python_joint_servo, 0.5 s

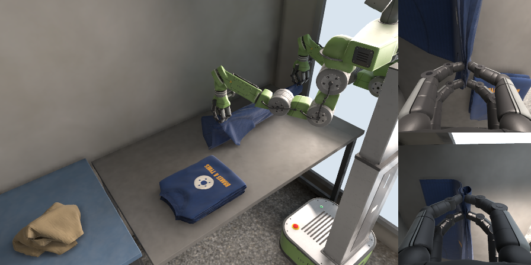R joints 0 -10 87 36 122 146 -58, 522 -195 205, 0 0 -100, -100 0 0, 0, tips 18 -10 144, 18 7 143, -18 9 144, -18 -8 143. L joints 26 6 73 32 57 -144 31, 521 411 205, 0 0 -100, -100 0 0, 2, tips 19 11 144, 18 -8 143, -18 -8 143, -18 9 143. Torso joints 760. Base. Camera -497 1207 1106, 67 -43 -60, -58 -81 -6
right.servo_j([-0.003, -0.180, 1.515, 0.621, 2.123, 2.546, -1.018])
right.gripper.move(0.000)
right.move_thumb(0.018, -0.010, 0.144)
right.move_index(0.018, 0.007, 0.143)
right.move_middle(-0.018, 0.009, 0.144)
right.move_ring(-0.018, -0.008, 0.143)
left.servo_j([0.450, 0.105, 1.280, 0.551, 0.990, -2.510, 0.546])
left.gripper.move(0.002)
left.move_thumb(0.019, 0.011, 0.144)
left.move_index(0.018, -0.008, 0.143)
left.move_middle(-0.018, -0.008, 0.143)
left.move_ring(-0.018, 0.009, 0.143)
torso.move(0.760)
base.move(0.000, 0.000, 0.000)

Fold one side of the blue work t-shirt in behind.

right.servo_j([0.000, 0.084, 1.498, 0.412, 2.057, 2.628, -1.087])
right.move_thumb(0.018, 0.012, 0.132)
right.move_index(0.018, -0.022, 0.125)
right.move_middle(-0.018, -0.022, 0.124)
right.move_ring(-0.018, 0.022, 0.125)
left.servo_j([0.421, 0.352, 1.207, 0.415, 1.054, -2.590, 0.639])
left.gripper.move(0.000)
left.move_thumb(0.019, -0.011, 0.133)
left.move_index(0.018, 0.022, 0.125)
left.move_middle(-0.018, 0.022, 0.124)
left.move_ring(-0.018, -0.022, 0.124)
